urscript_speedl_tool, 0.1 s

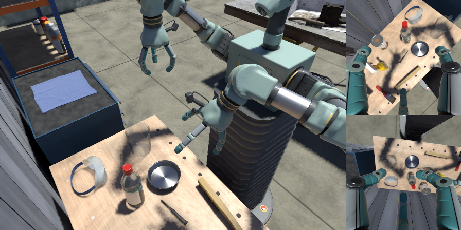R -70 443 725, 0 100 1, 21 1 -98, 70, tips 0 -50 146, 34 20 147, -34 20 147. L 45 538 472, -52 85 0, -27 -17 95, 142, tips 0 82 147, 71 -41 147, -71 -41 147. Camera 966, -2 68 73, 100 3 0

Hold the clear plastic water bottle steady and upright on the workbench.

speedl(in_tool([-0.089, 0.103, 0.135, 0.01, 0.01, 0.41]), a=5) # right
rq_move(151) # right
set_thumb([0.000, 0.045, 0.000]) # right
set_index([-0.023, -0.015, 0.001]) # right
set_middle([0.023, -0.014, 0.001]) # right
speedl(in_tool([-0.036, -0.033, 0.208, -0.28, 0.53, 0.33]), a=5) # left
rq_move(0) # left
set_thumb([0.000, 0.000, 0.000]) # left
set_index([0.000, 0.000, 0.000]) # left
set_middle([0.000, 0.000, 0.000]) # left
